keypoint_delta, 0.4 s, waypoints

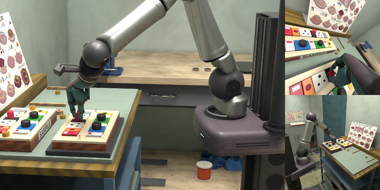R -202 463 1325, 0 100 0, -54 0 84, 5, tips 10 32 124, 17 58 125, 7 45 63, -10 43 56, -22 42 51. Base. Camera 547, 0 29 96, 100 0 0

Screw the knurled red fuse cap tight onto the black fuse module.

R502500500497500506500500496t514521493i502484494m500500500r500500500l500500500 B500500500
